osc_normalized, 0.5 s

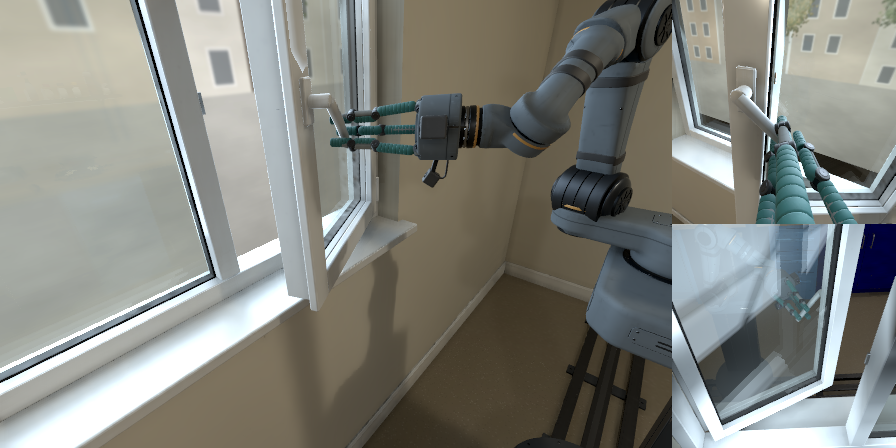R 557 361 1362, 90 43 -2, 29 -58 76, 28. Base. Camera 162 769 1459, 65 -62 -44, -72 -70 -6

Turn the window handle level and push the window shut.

[0.034, -0.074, 0.191, -0.513, -0.232, 0.003, 0.99, 0.000, 0.000, 0.000]
